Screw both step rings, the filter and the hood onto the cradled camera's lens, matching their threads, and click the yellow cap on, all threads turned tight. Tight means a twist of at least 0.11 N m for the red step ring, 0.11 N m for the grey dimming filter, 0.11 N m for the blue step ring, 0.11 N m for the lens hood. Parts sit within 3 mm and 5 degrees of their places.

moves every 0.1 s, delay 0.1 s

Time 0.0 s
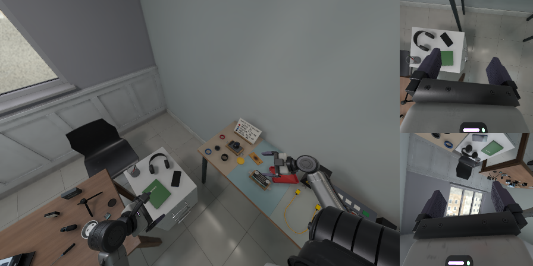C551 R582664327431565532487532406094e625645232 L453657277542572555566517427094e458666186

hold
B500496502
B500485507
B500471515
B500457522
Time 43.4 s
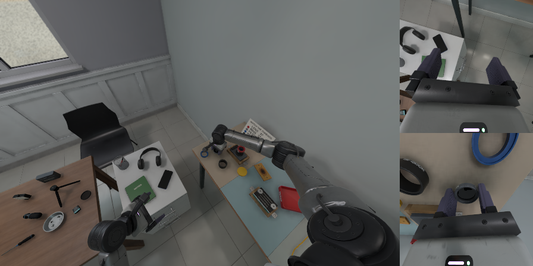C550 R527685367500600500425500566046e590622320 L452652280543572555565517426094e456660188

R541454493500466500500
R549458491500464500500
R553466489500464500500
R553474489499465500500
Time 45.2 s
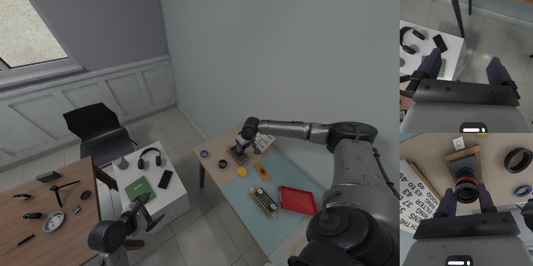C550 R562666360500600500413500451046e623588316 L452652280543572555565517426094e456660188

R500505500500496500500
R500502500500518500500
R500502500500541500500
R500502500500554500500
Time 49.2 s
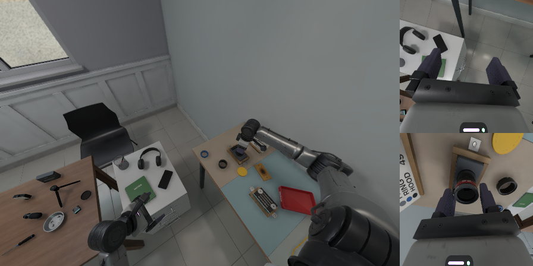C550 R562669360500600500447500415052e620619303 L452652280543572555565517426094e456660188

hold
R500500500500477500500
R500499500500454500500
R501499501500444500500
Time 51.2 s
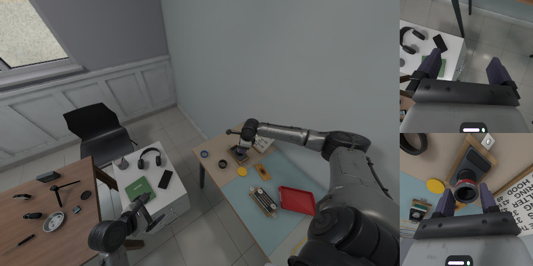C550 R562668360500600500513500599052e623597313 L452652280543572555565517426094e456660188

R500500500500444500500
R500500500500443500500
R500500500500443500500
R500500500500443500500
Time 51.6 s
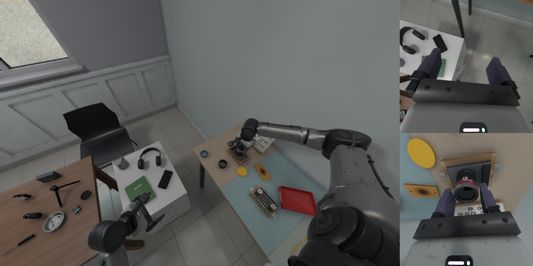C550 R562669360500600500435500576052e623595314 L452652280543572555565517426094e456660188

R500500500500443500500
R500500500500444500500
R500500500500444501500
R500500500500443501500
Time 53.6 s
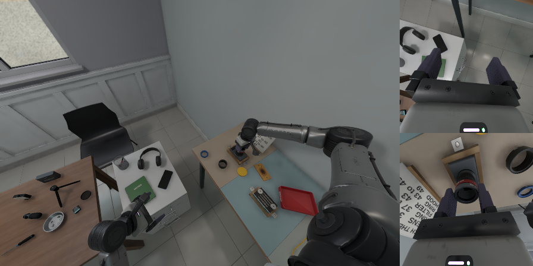C550 R562669360500600500406500465046e623592315 L452652280543572555565517426094e456660188

R500500500500556500500
R500500500500557500500
R500500500500557500500
R500500500500557500500
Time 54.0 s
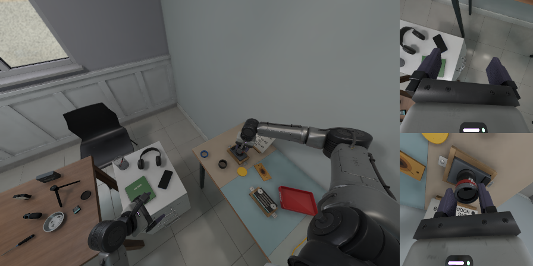C550 R562669360500600500411500546046e623593315 L452652280543572555565517426094e456660188

R500500500500556500500
R500500500499556500500
R500500500499557500500
R500500500500557500500e500508497
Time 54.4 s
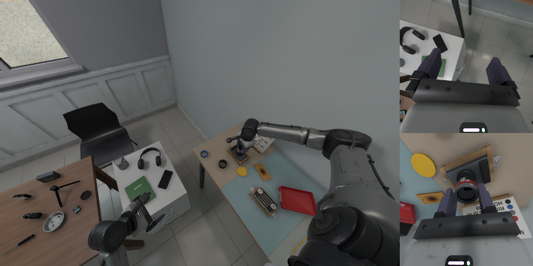C550 R562669360500600500474500597046e623595314 L452652280543572555565517426094e456660188

R500500500500556500500
R500500500500557500500
R500500500500557500500
R500500500499557500500
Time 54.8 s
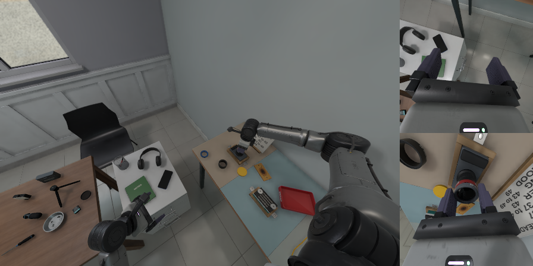C550 R562669360500600500555500584046e623597313 L452652280543572555565517426094e456660188

R500500500499557500500
R500500500500557500500
R500500500500556500500
R500500500500556500500
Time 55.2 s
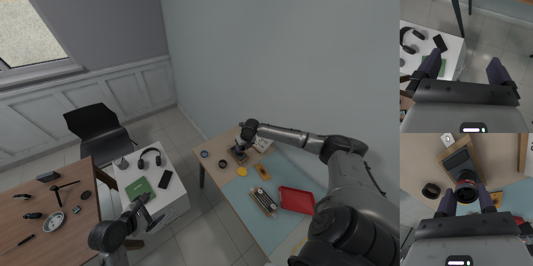C550 R562669360500600500599500515046e623600311 L452652280543572555565517426094e456660188

R500500500500557500500
R500500500500557500500
R500500500500557501500
R500500501500557501500
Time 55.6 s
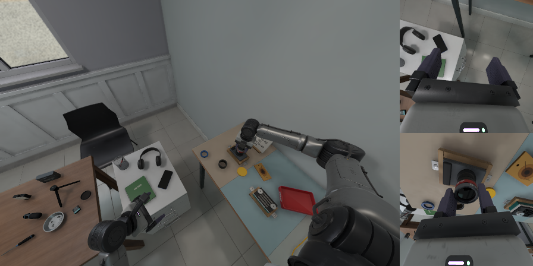C550 R561669360500600500577500437046e623605310 L452652280543572555565517426094e456660188

R500500501500556500500
R500500500500556500500
R500500500500557500500
R500500500500557500500
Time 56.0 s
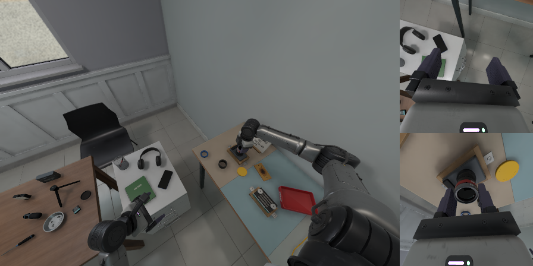C550 R562669360500600500505500400046e622611307 L452652280543572555565517426094e456660188

R500500500500553500506
R500500500500533500500
R500500501500512500500
hold
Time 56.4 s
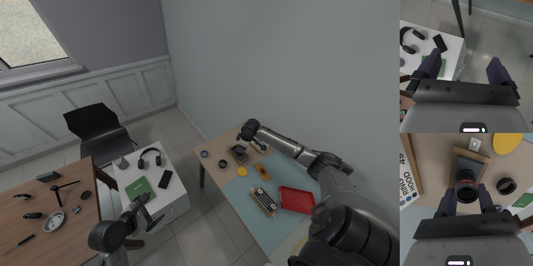C550 R562669360500600500447500415046e620618303 L452652280543572555565517426094e456660188

R500500500
hold
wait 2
R500500500500477500500
R500500500500454500500
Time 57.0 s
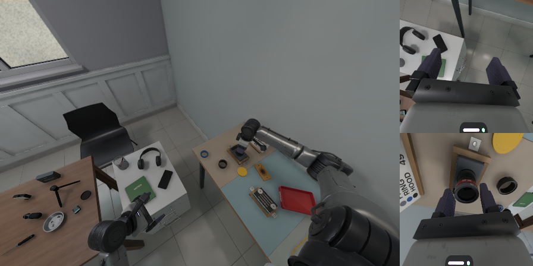C550 R562669360500600500447500415052e620618303 L452652280543572555565517426094e456660188

R501500501501444500500
R500500500501443500500
R500500499500443500500
R500499500500444500500
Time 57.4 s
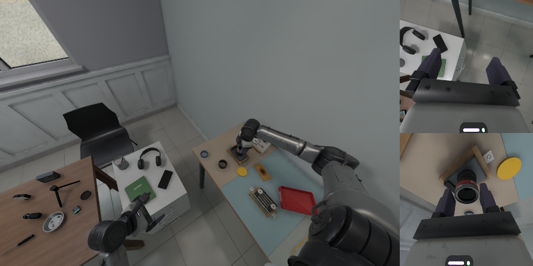C550 R562669360500600500519500402052e622611306 L452652280543572555565517426094e456660188

R500499501500444500500
R500499500500443500500
R500500500500443500500
R500500500500444500500
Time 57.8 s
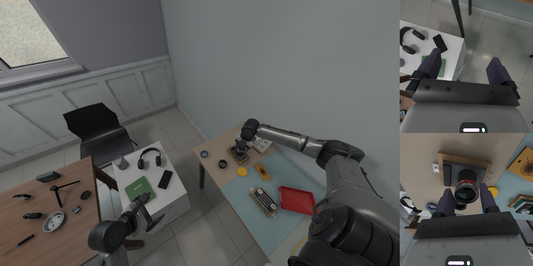C550 R562669360500600500585500448052e623605309 L452652280543572555565517426094e456660188

R500500500500443500500
R500500500500443500500
R500500500500444500500
R500500500500444500500
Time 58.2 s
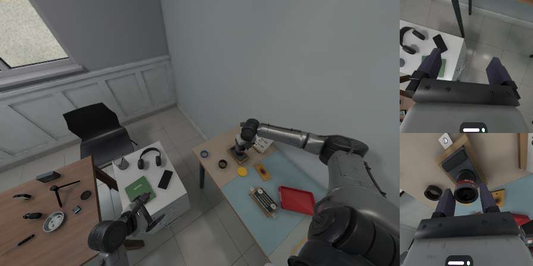C550 R562669360500600500596500529052e623600311 L452652280543572555565517426094e456660188

R500500500500444500500
R500500500500443500500
R500500500500443500500
R500500500500443500500
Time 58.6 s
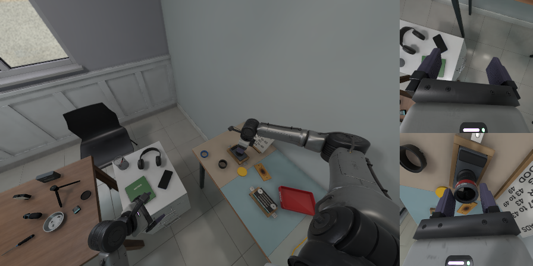C550 R562669360500600500543500590052e623597313 L452652280543572555565517426094e456660188

R500500500500443500500
R500500500500443500500
R500500500501444500500
R500500500501444500500
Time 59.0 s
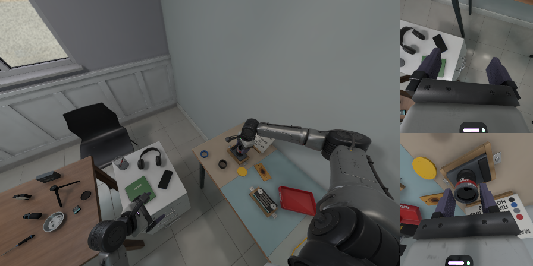C550 R562669360500600500461500592052e623595314 L452652280543572555565517426094e456660188

R500500500500444500500
R500499500500443500500
R500500500500443500500
R500500500500443500500
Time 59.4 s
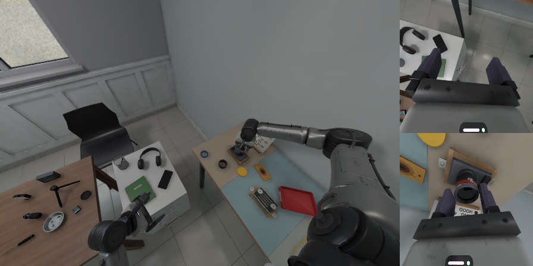C550 R562669360500600500406500533052e623593315 L452652280543572555565517426094e456660188

R499500500500444500500
R500500500500447500500
R500500500500466500500
hold
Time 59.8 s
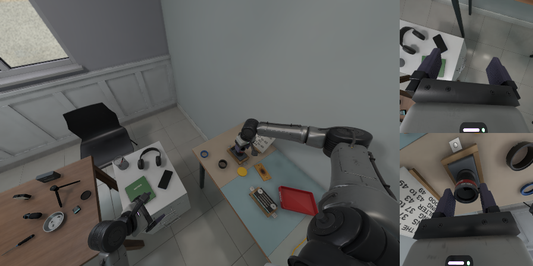C550 R562669360500600500411500454052e623592315 L452652280543572555565517426094e456660188

hold
R500500500500500500497
hold
hold
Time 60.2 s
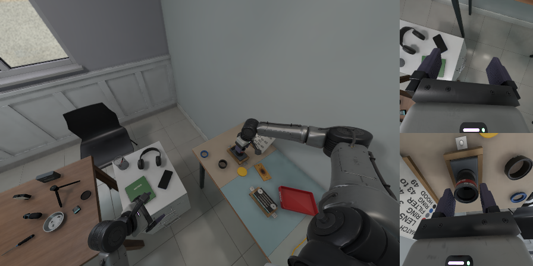C550 R561669360500600500417500444052e623592315 L452652280543572555565517426094e456660188

R500500500500500500497
R500500500500500500497
R500500500500500500497
hold
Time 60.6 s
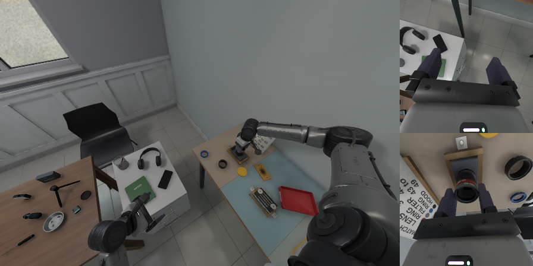C550 R561669360500600500417500444046e623592315 L452652280543572555565517426094e456660188

R500500500500500500497
R500500500500504500500
R500500500500523500497
R500500500500544500500
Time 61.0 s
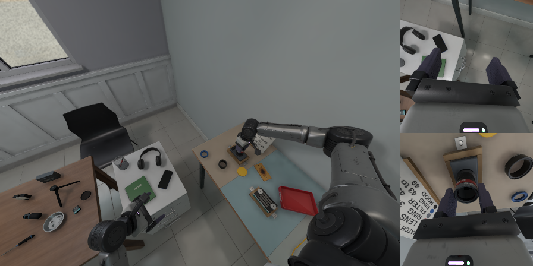C550 R561669360500600500414500450046e623592315 L452652280543572555565517426094e456660188

R500501500500555500500
R500501500500557500500
R500501500500557500500
R500501500500557500500
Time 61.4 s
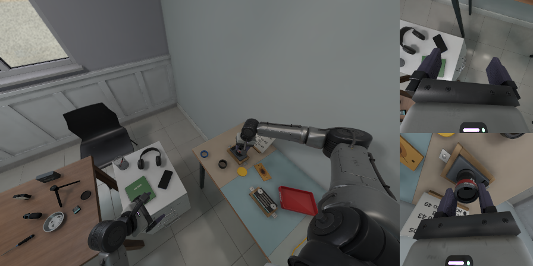C550 R562669360500600500404500526046e623593315 L452652280543572555565517426094e456660188

R500501500500556500500
R500501500500556500500
R500501500500557500500
R500501500500557500500
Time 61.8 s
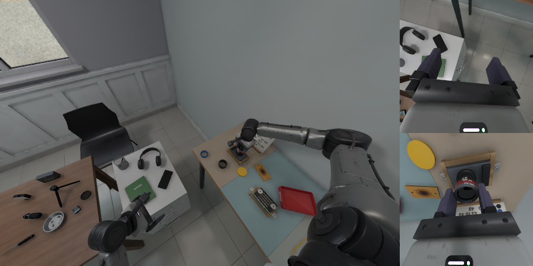C550 R562669360500600500455500589046e623594314 L452652280543572555565517426094e456660188

R500501500500557501500
R500501500500556501500
R500501500500556500500
R500501500499557500500e500510496
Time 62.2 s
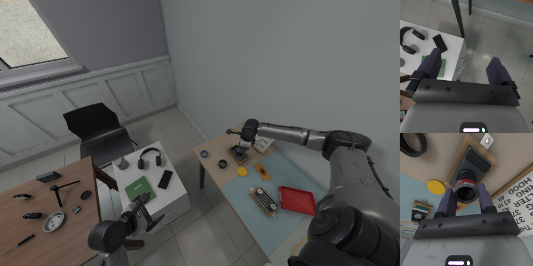C550 R562669360500600500536500593046e623596313 L452652280543572555565517426094e456660188

R500501500500557500500
R500501500500557500500
R500501501500557500500
R500501501500556500500
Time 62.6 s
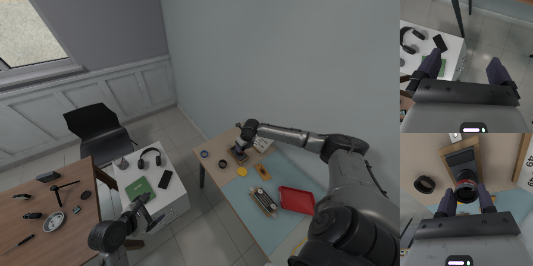C550 R562669360500600500594500535046e623599312 L452652280543572555565517426094e456660188

R500501500500556500500
R500501500500557500500
R500501500500557501500
R500501500500557501500
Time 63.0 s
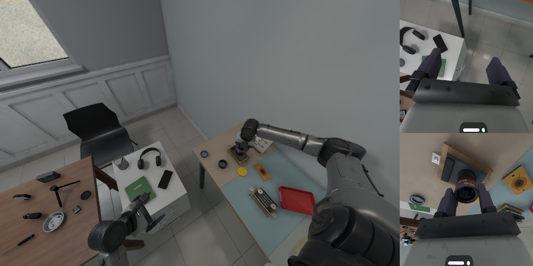C550 R561669360500600500589500454046e623603310 L452652280543572555565517426094e456660188

R500501500500557500500
R500501500500556500500
R501501500500556500500
R501501500500557500500
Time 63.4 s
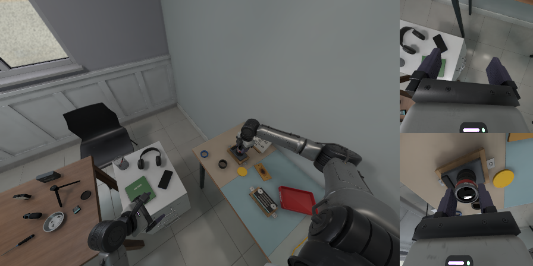C550 R561669360500600500526500403046e622609308 L452652280543572555565517426094e456660188

R501501500500557500500
R500501500500553500507
R500501500500533500500
R501501500500512500500
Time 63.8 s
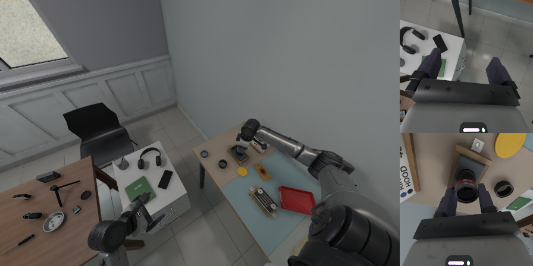C550 R561669360500600500450500413046e620617304 L452652280543572555565517426094e456660188

hold
hold
hold
hold
hold
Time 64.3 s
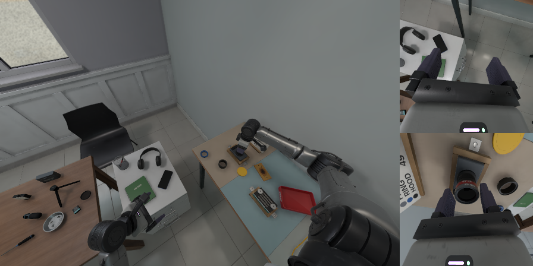C550 R562669360500600500447500415053e620618303 L452652280543572555565517426094e456660188

R499499500500479500500
R499499500500458500500
R500499501501448500500
R500500500500445500500
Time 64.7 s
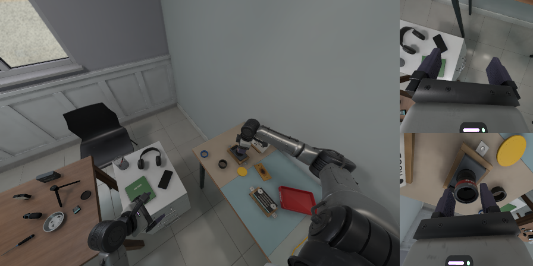C550 R562669360500600500483500401053e621615305 L452652280543572555565517426094e456660188

R500500500500444500500
R500499500500444500500
R500499500500443500500
R500500500500443500500
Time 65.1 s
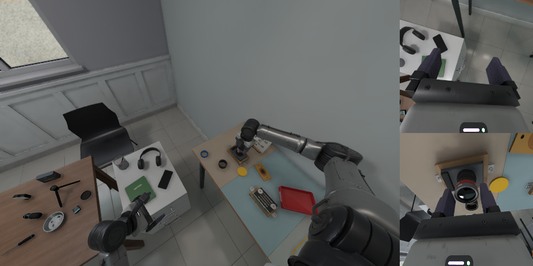C550 R562669360500600500561500421053e623608308 L452652280543572555565517426094e456660188

R500500500500444500500
R500500500500444500500
R500500500500443500500
R500500500500443500500
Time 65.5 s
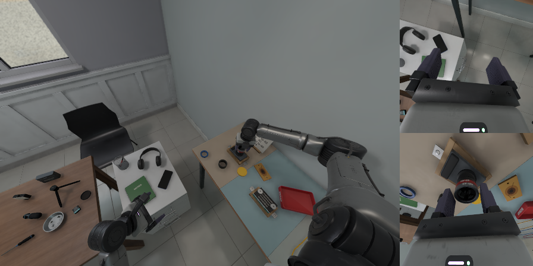C550 R562669360500600500600500493053e623602310 L452652280543572555565517426094e456660188

R500500500500444500500
R500500500500444500500
R500500500500443500500
R500500500500443500500
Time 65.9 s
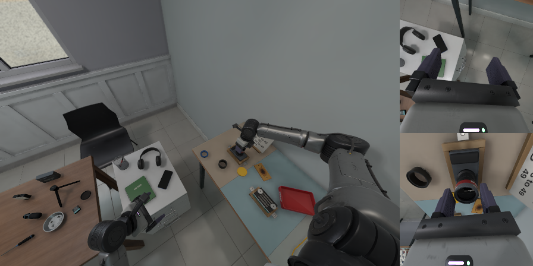C550 R562669360500600500572500569053e623599312 L452652280543572555565517426094e456660188

R500500500500446500500
R500500500500452500500
R500500500500470500500
hold
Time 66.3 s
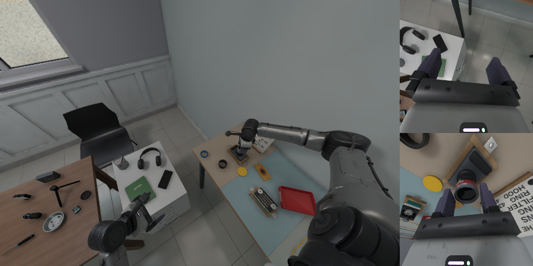C550 R562669360500600500507500600053e623596313 L452652280543572555565517426094e456660188

R500500500
R500500500500500500497
hold
hold
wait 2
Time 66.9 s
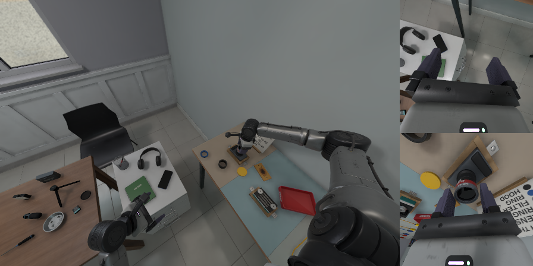C550 R562669360500600500503500600050e623596313 L452652280543572555565517426094e456660188

R500500500500500500497
hold
R500500500500500500497
hold
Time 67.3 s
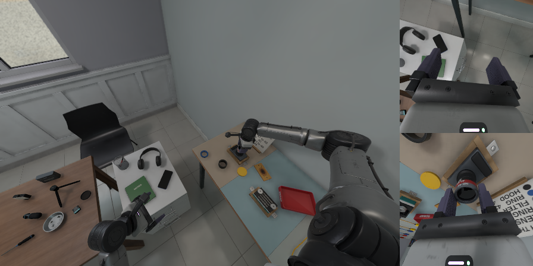C550 R562669360500600500503500600046e623596313 L452652280543572555565517426094e456660188

R500500500500500500497
R500500500500504500500
R500500500500521500497
R500500500500540500500
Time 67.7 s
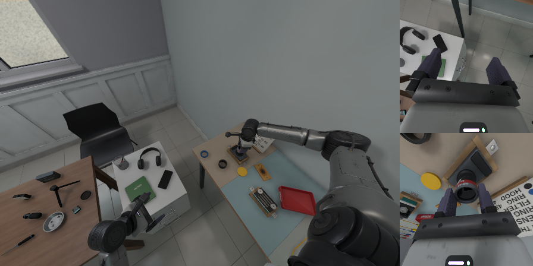C550 R562669360500600500508500600046e623596313 L452652280543572555565517426094e456660188

R500500500500551500500
R500500500500555500500
R500500500499556500500
R500500500499557500500
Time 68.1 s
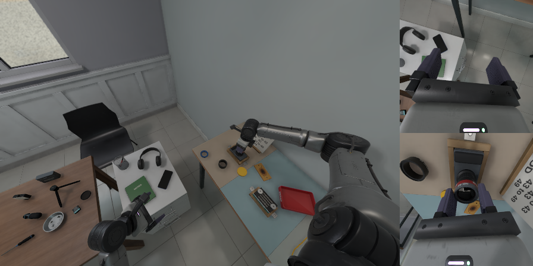C550 R562669360500600500574500567046e623598313 L452652280543572555565517426094e456660188

R500501500500557500500
R500501500500557500500
R500500500500556500500
R500500500500556500500
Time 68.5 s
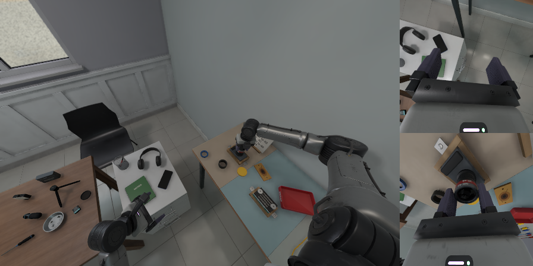C550 R562669360500600500599500490046e623601311 L452652280543572555565517426094e456660188

R500500500500557500500
R500501501500557500500
R500500501500557500500
R500500500500557500500e498518491
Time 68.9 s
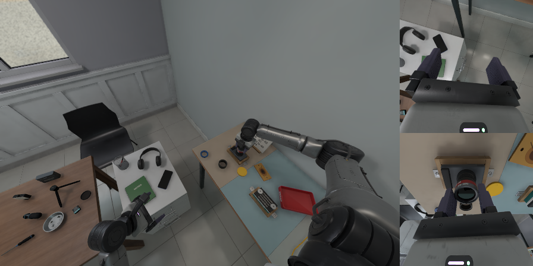C550 R562669360500600500559500419046e623606309 L452652280543572555565517426094e456660188

R500500500500557500500
R500501500500556500500
R500501500500554500500
R500500500500548500500
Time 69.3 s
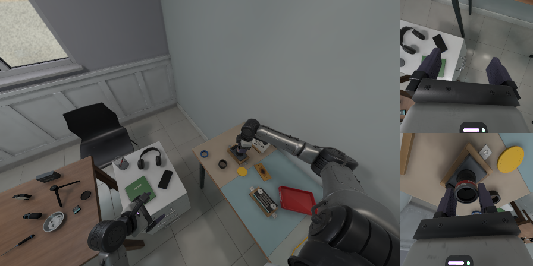C550 R562669360500600500480500402046e621613306 L452652280543572555565517426094e456660188

R500500500500531500500
hold
hold
R500500501500500500497
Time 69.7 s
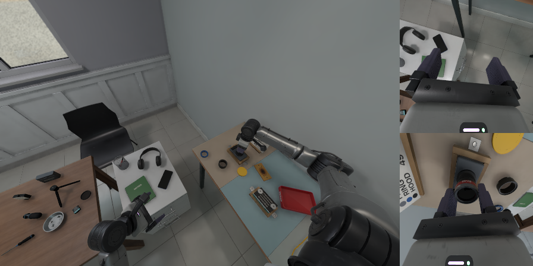C550 R562669360500600500447500415045e620618303 L452652280543572555565517426094e456660188

R500500501500500500511
hold
hold
hold
hold
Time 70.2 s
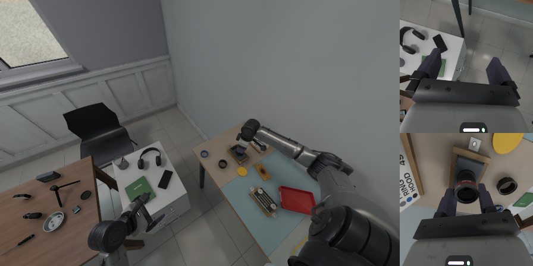C550 R562669360500600500447500415051e620618303 L452652280543572555565517426094e456660188

hold
R500499499500498500511
R498494500500489500500
R493489500500476500500
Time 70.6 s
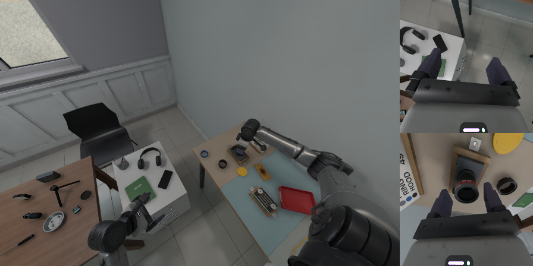C550 R561668360500600500449500414067e620618303 L452652280543572555565517426094e456660188

R478486501500461500500
R461488502500450500500
R451496502500445500500
R448505502500444500500
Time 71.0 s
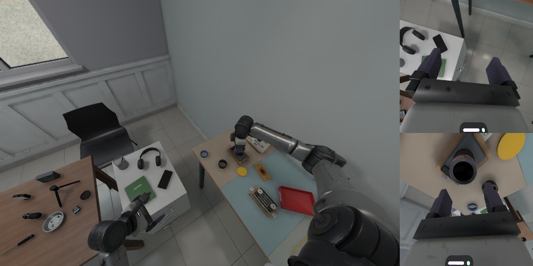C550 R550664361500600500508500400067e616615309 L452652280543572555565517426094e456660188

R448512501500444501500
R449515502500444501500
R450517502501443500500
R451519502501444500500
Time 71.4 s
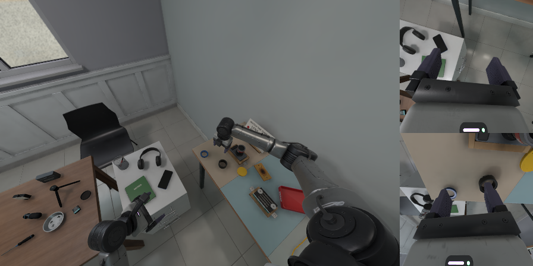C550 R528669362500600500579500439067e599621317 L452652280543572555565517426094e456660188

R454521501500444500500
R459521501500444500500
R471518501500448501500
R482515500500454501500
